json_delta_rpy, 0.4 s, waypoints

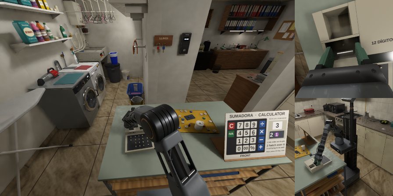R 571 232 71, 46 2 -89, 3 -100 0, 59. Base. Camera 31 159 702, 82 -7 -57, -9 -100 0

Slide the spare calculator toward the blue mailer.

{"arm": {"position": {"x": -27.0, "y": 0.5, "z": -0.8}, "rotation": {"roll": -0.3, "pitch": 1.6, "yaw": -2.6}, "grip": 0.76}}
